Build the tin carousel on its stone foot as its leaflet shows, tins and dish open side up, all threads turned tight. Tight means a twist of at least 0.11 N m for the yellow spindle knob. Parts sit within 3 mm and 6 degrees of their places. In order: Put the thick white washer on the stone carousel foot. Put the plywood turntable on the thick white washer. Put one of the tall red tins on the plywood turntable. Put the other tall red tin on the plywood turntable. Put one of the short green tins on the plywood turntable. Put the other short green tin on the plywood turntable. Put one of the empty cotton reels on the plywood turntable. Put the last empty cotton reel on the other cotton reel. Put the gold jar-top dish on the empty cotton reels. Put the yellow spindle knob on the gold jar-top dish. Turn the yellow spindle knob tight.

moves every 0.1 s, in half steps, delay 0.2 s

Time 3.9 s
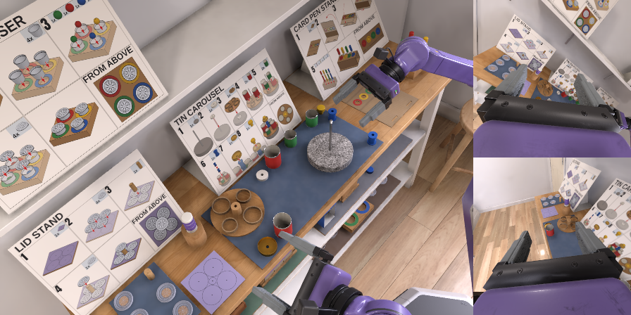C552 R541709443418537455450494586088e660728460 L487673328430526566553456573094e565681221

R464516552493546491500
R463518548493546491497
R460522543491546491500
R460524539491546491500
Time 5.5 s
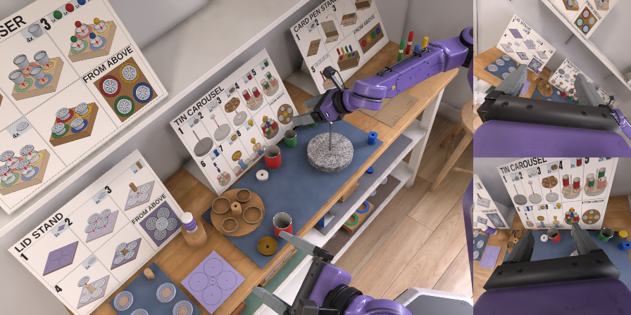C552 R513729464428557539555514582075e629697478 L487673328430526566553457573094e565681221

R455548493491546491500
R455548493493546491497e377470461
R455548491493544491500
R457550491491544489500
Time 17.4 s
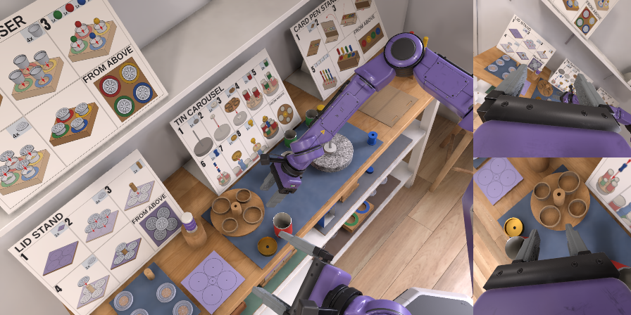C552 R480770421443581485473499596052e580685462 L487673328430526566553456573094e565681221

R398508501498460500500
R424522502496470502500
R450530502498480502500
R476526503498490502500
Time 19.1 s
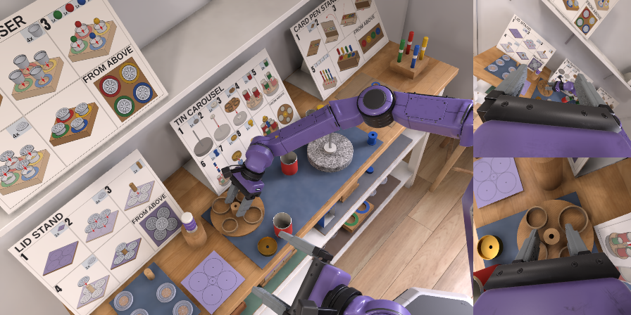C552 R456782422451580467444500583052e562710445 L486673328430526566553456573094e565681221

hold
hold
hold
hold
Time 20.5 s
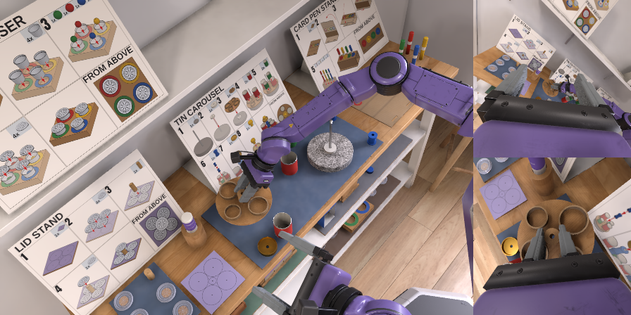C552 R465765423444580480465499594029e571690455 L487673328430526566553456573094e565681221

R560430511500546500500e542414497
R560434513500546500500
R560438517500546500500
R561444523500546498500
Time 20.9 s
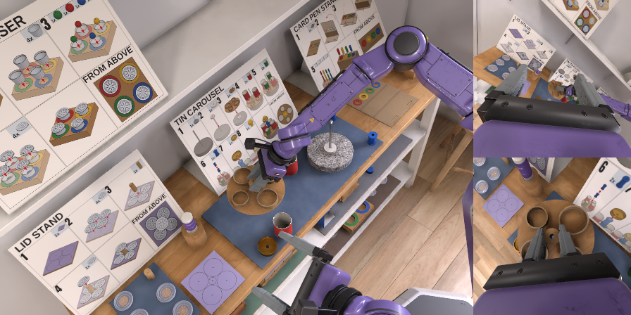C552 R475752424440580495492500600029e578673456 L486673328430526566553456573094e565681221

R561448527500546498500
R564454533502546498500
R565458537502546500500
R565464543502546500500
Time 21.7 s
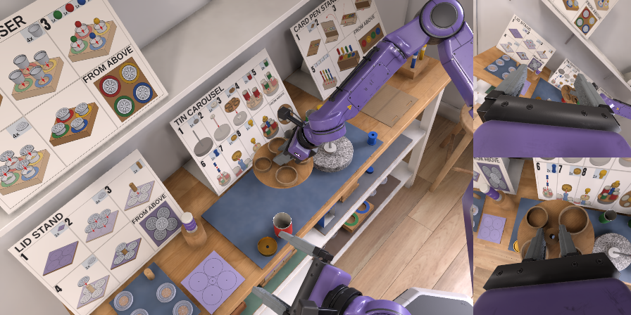C552 R497736434446580526545501589029e593658457 L487673328430526566553456573094e565681221

R570488565502546500500
R570492569502548500500
R570496571502548500500
R572498570500546498500
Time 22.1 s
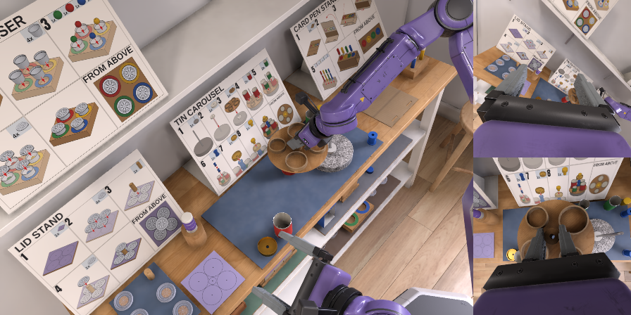C552 R509733444456580540567501574029e601655459 L486673328430526566553456573094e565681221

R571498573500546498500e539494506
R572498572500546498500
R572498572502546498500
R570502567502544498500
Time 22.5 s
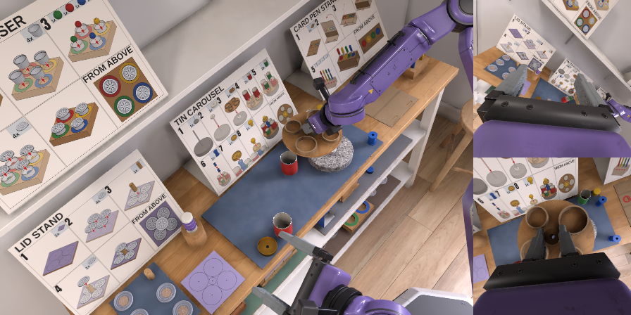C552 R521733456468581550585501553029e608655461 L486673328430526566553456573094e565681221

R563508561502542498500
R550522547502532500500
R532530533502522500500
R516526516
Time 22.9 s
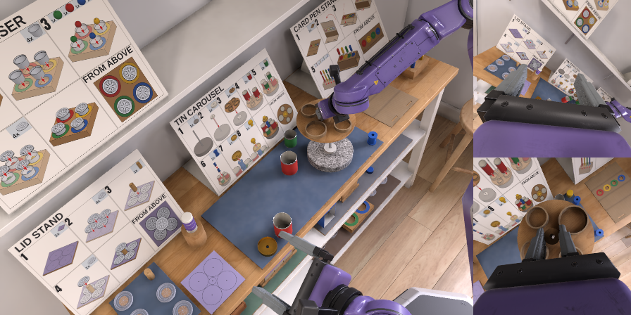C552 R533733468482581556596501530029e615654462 L487673328430526566553456573094e565681221

hold
hold
hold
hold
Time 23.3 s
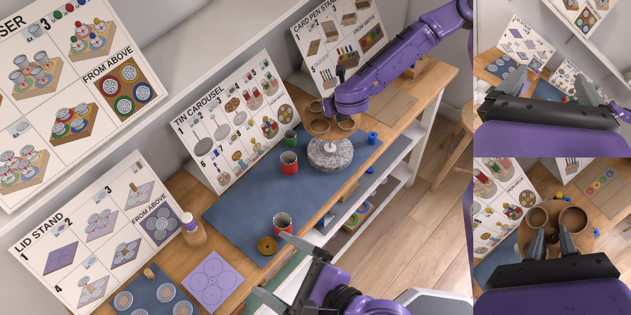C552 R537737472488580558598500520029e615656463 L486673328430526566553456573094e565681221

R500502500
R500506500
R500508500
R502510500
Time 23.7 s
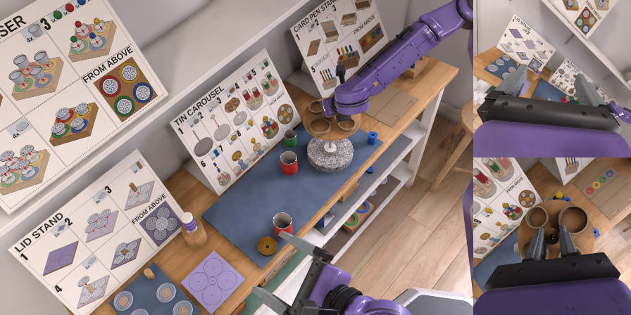C552 R537738472488580559598500520029e615656463 L487673328430526566553456573094e565681221

R502510500
R502512500
R500512500
R500512500
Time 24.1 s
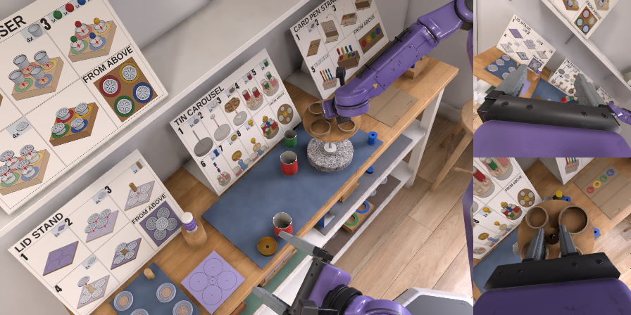C552 R537740472488580559598500520029e614656464 L487673328430526566553456573094e565681221

R500508500
hold
hold
R500500498
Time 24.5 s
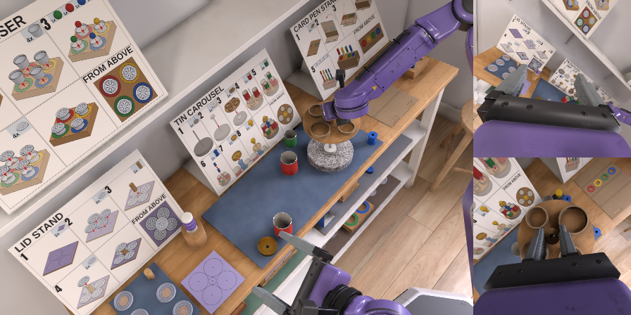C552 R537742472488580559598500520029e613657464 L486673328430526566553456573094e565681221

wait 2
R500516500
R500534500
R502550500
R500554500
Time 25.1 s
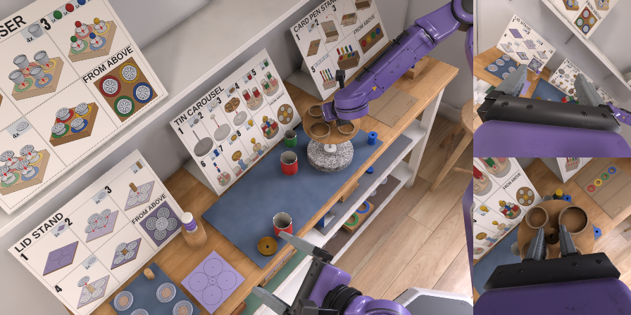C552 R537742472488580559598500520029e613657464 L487673328430526566553456573094e565681221

R500554500
R500554500
R502554498
R502554500
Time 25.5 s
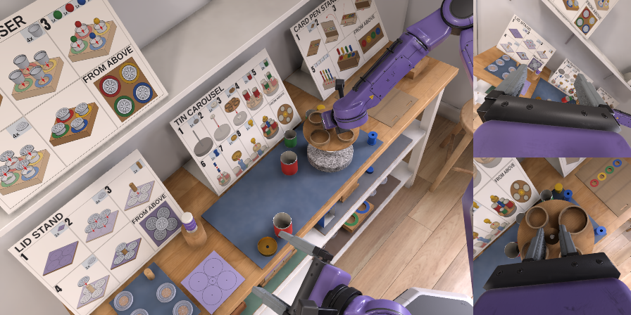C552 R537751472488580559598500520029e609661466 L486673328430526566553456573094e565681221

R500554500
R500554500
R500554500
R502552498
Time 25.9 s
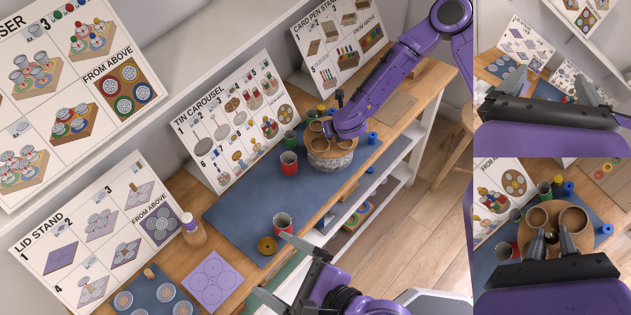C552 R537761472488580559598500520029e604665467 L487673328430526566553456573094e565681221

R500544500
R500534500
R500518500
hold
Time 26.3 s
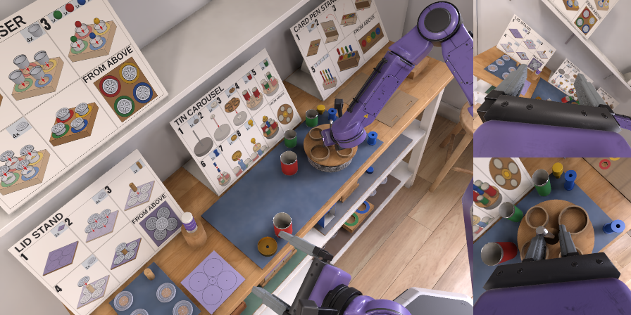C552 R537770472488580559598500520029e599669467 L486673328430526566553456573094e565681221

hold
hold
R502500500500500500510
hold
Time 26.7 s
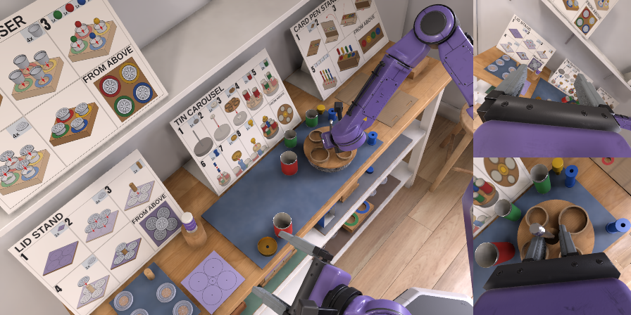C552 R537773472488580559598500520029e598671467 L487673328430526566553456573094e565681221

hold
R500500500
R501490490
R501472474
R496456450500492498505
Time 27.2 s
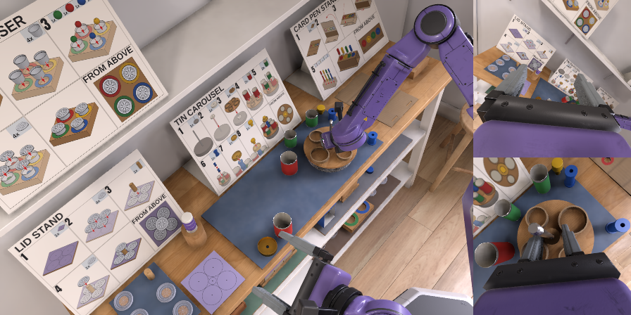C552 R537773472488580559598500520039e598671468 L487673328430526566553456573094e565681221

R484450425500482498500e491462477
R470458413498470498506e481466472
R456472412498464498500
R446484428498458498506
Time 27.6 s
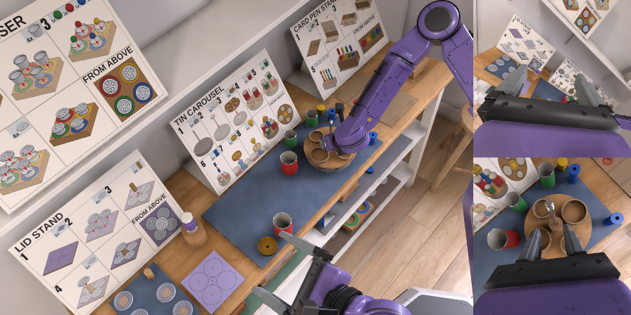C552 R536766463484580557596500526050e598667466 L487673328430526566553456573094e565681221

R438492449498458498500
R433496473498456500506
R427498496498456500500
R421498517498456500507
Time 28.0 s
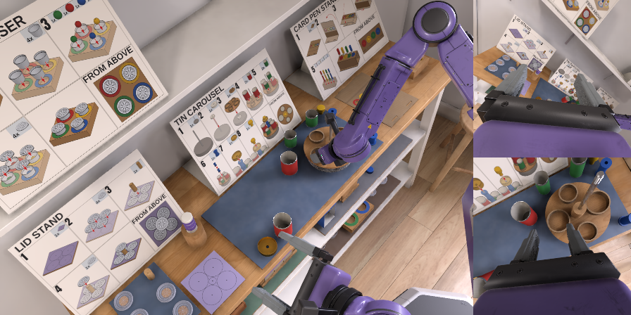C552 R526763451472581551587499549062e593663461 L486673328430526566553456573094e565681221

R417498533496456498500
R416502542496458498505
R421506545498460500500
R436518539498466500500
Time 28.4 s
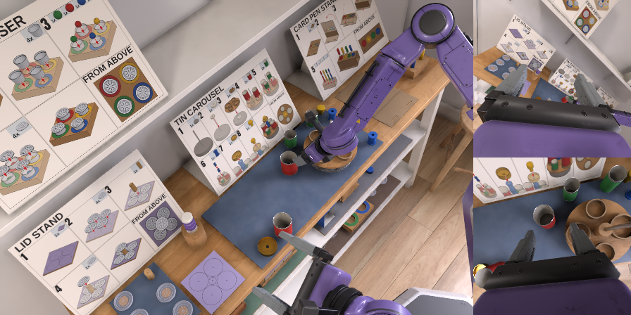C552 R513762453461582541572499570074e592666462 L487673328430526566553456573094e565681221

R455528529498476502500
R474530517498486502500
R489520507500494502500
hold
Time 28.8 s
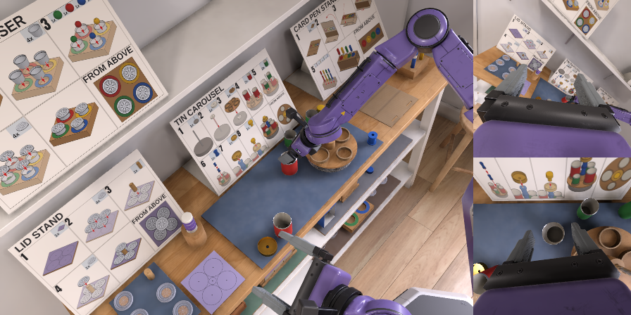C552 R502766459454583532557500582074e592670464 L487673328430526566553456573094e565681221

hold
R500500502500500500500
R500500502
hold
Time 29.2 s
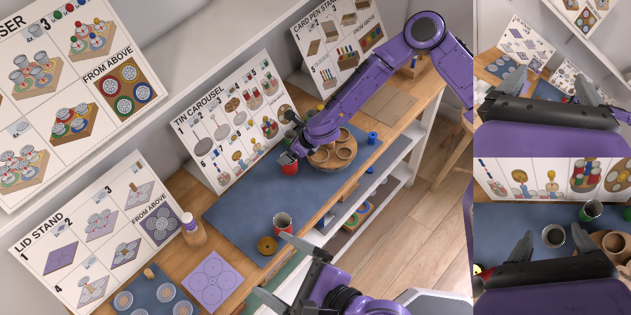C552 R501767459453582532556500583074e591672465 L487673328430526566553456573094e565681221

hold
R500520500
R500540500
R500554500
R500552500
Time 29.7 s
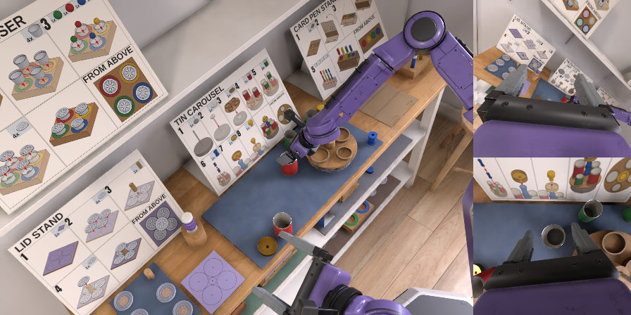C552 R501768460453582532556500583074e590672465 L487673328430526566553456573094e565681221

R500536500
hold
hold
hold
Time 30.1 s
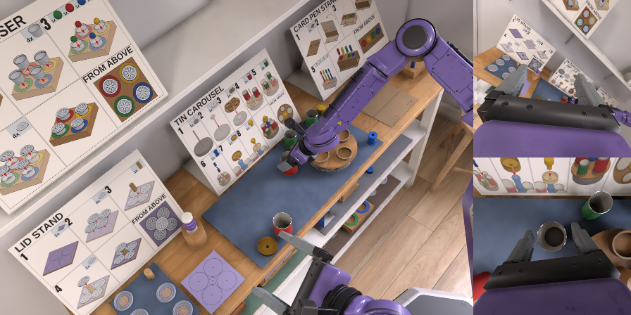C552 R501777460453583532556500583074e587677465 L486673328430526566553456573094e565681221

R502498500500500500470
R500500500
hold
hold
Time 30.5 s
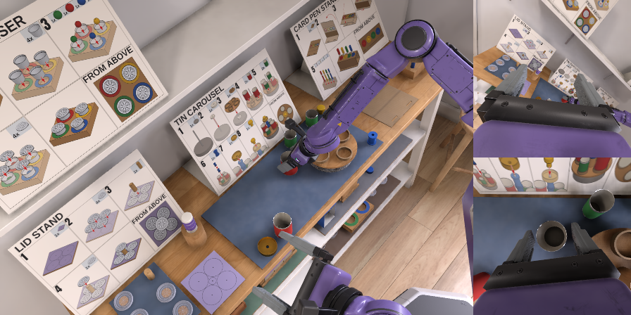C552 R501777460453582532556500583072e587677465 L487673328430526566553456573094e565681221

R500500500
hold
R500500500500500500490
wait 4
R503476492500504500500
R507452477500510500500
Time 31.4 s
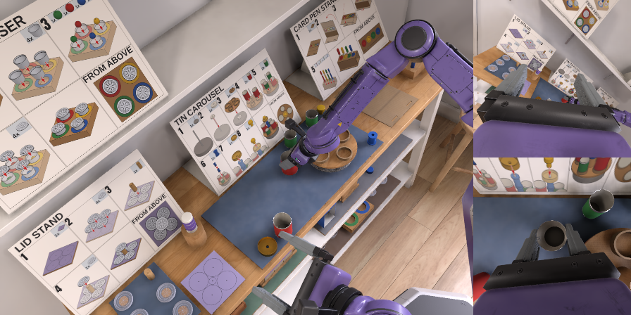C552 R501777460453582532556500583051e587677465 L487673328430526566553456573094e565681221

R518434446500522500500e497450476
R529434418500534500500
R537440403500542500500
R539448403500546498500
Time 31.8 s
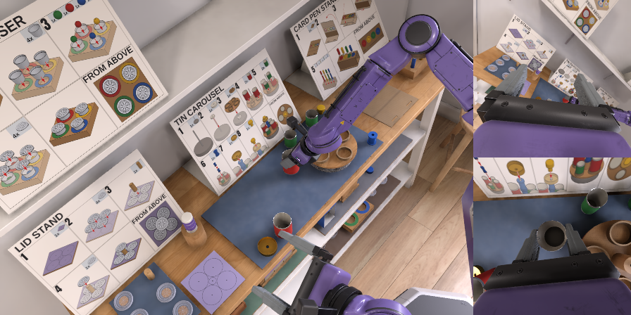C552 R503769454455582535562501578051e588673463 L487673328430526566553457573094e565681221

R542456425500548498500
R545464453500548498500
R549472490500548498500
R551478524500548500500
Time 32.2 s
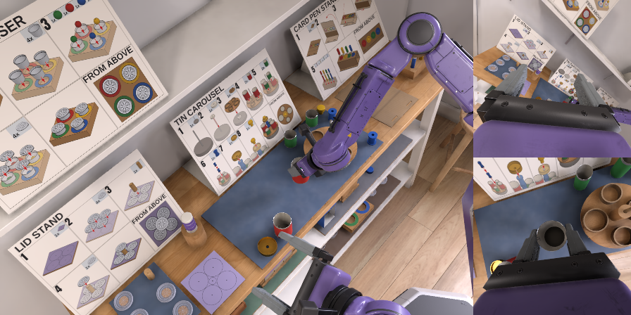C552 R510760439467582546581500558051e582665455 L486673328430526566553456573094e565681221

R553486562500548500500
R554494591500548500500
R554502605500546498500
R550510603500542498500
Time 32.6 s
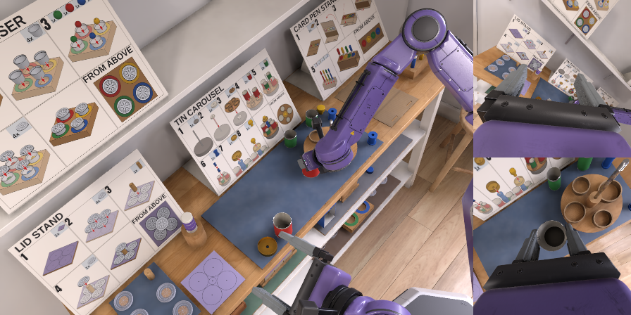C552 R519757444480583553594501534051e584662454 L487673328430526566553456573094e565681221

R539522580502532498500
R524530554502522500500
R513526525
hold
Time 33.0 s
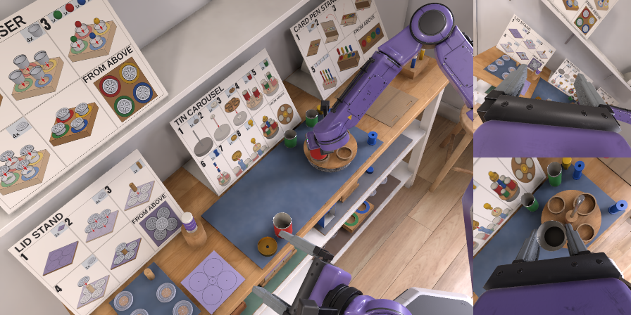C552 R527759461494583556599500511051e591664460 L487673328430526566553457573094e565682221

R500504502
hold
hold
R500502500
R500506500
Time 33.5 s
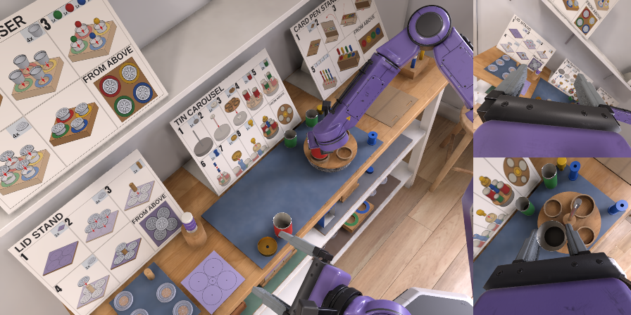C552 R528762463495583556600500508051e590666461 L487673328430526566553456573094e565681221

R500510500
R500512500
R502514500
R502514498
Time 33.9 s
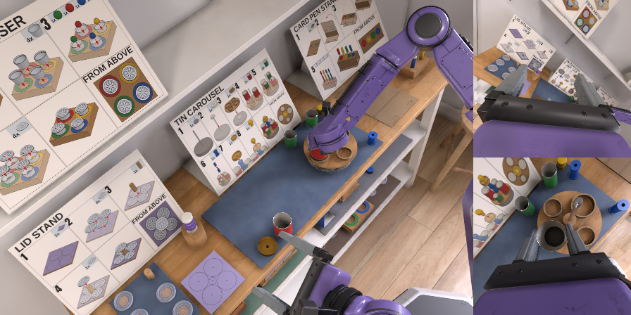C552 R527763463495582556600500508051e590666461 L487673328430526566553456573094e565681221

R502514498
R500512500
R500510500
hold
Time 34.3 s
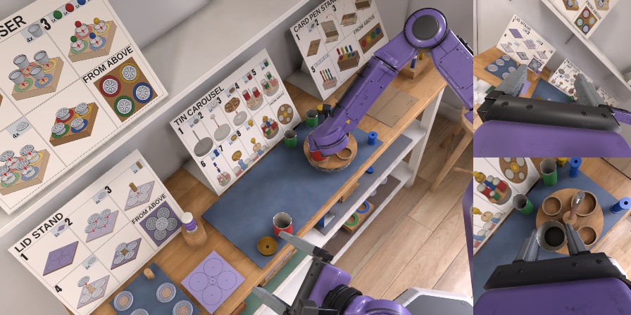C552 R528765462495582556600500508051e589667461 L487673328430526566553456573094e565681221

hold
R500500500
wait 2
R500500500500500500510
hold
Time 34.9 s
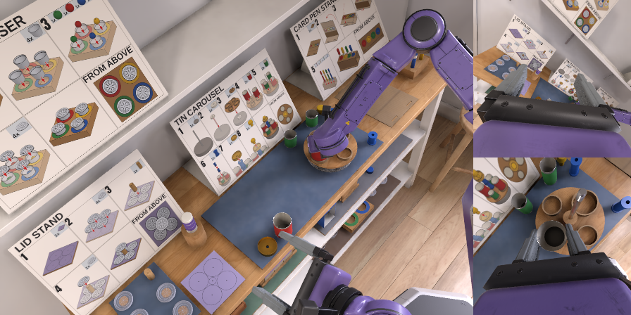C552 R528766463495582556600500508051e588668461 L487673328430526566553456573094e565681221

hold
hold
R500490496500498500500
R500470486500492500500e511476495
R502460468500482500500
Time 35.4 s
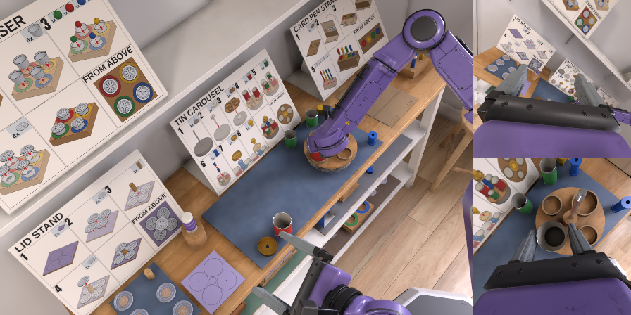C552 R528766463495582556600500508061e588668461 L487673328430526566553456573094e565681221

R504466447500470500503
R504480429500462500500
R503492421500458500500
R499498420500456500500
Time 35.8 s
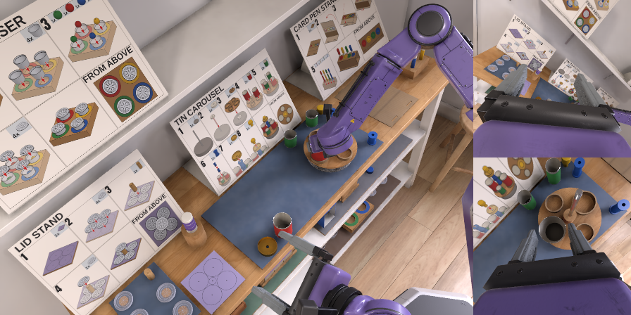C552 R528761458490582556599500517061e590664460 L487673328430526566553456573094e565681221

R493502422500456498500
R483502423500454498503
R476502426498454500500
R468502431498454500500
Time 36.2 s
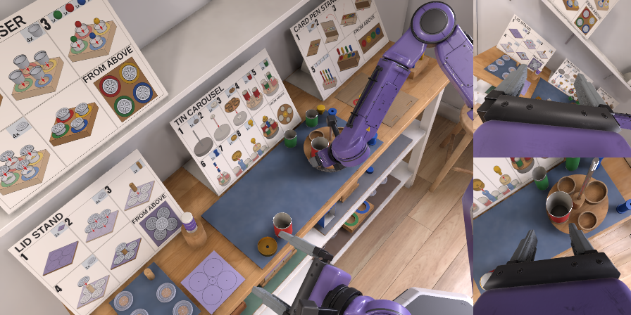C552 R528760444476582552591500542064e590661458 L487673328430526566553456573094e565681221

R460502434498456500500
R455504437500456500500
R447504440500456500500
R443504442498454500504
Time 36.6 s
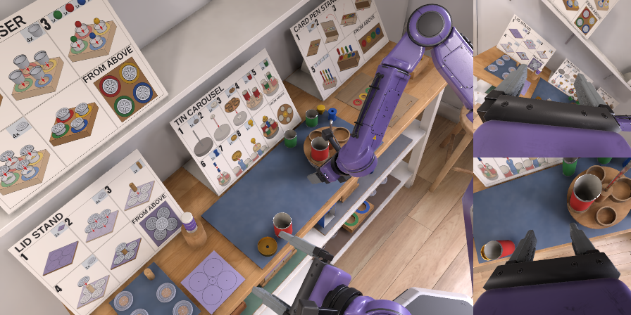C552 R523760432464583543576500565067e586661456 L487673328430526566553456573094e565681221

R439504442498454500500
R435502445498454500500
R433504445500454500500e472510481
R431504445498454500500e472510481
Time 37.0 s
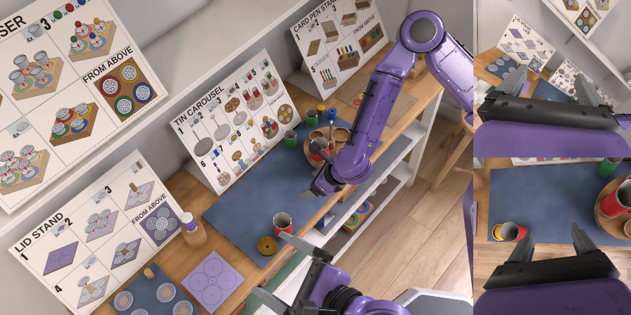C552 R513761421454583532556499583071e581663453 L486673328430526566553456573094e565681221

R433504445498454500500e472512481
R433504445498456502504e472518485
R438510449500458502500
R447518458500464500500
